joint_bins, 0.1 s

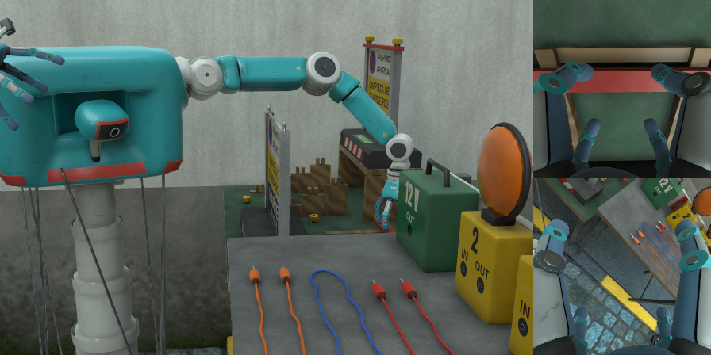R joints 61 67 -22 131 111 -66 91, 340 -119 1186, 13 78 -61, 98 -19 -3, 126, tips 0 -73 123, 72 0 123, 0 72 123, -72 0 123. L joints 18 95 -77 61 -44 45 -21, 197 770 773, 0 0 -100, 89 46 0, 79, tips 0 47 123, 47 0 123, 0 -46 123, -46 0 123. Torso joints 453. Base. Camera 1468 -127 1300, -90 36 -25, 38 93 0

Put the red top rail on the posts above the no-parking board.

128 128 128 128 128 128 128 255 128 128 128 128 128 128 128 128 128 128 128 128 127 124 128 123 128 128 126 142 128 127 128 127 128 128 128 129 128 129 128 128 128 128 128 128
